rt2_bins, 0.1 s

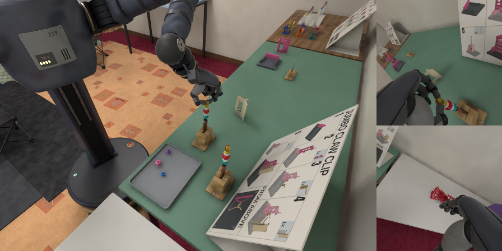R 477 -294 384, 0 0 -100, 100 0 0, 96, tips 15 -12 123, 21 106 124, 4 106 125, -13 107 122, -28 104 102. L 546 311 181, -1 0 -100, -28 -96 0, 2, tips 18 -34 106, 18 -58 108, 6 -44 64, -10 -41 57, -22 -41 52. Base. Camera 903 -51 584, -56 44 -70, 63 77 -1

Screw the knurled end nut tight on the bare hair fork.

0 128 128 128 128 128 128 0 128 128 128 128 128 128 128 128 128 128 128 128 128 128 128 129 128 128 128 128 87 255 128 128 128 128 128 128 128 128 128 128 128 128 128 128 128 128 128 128
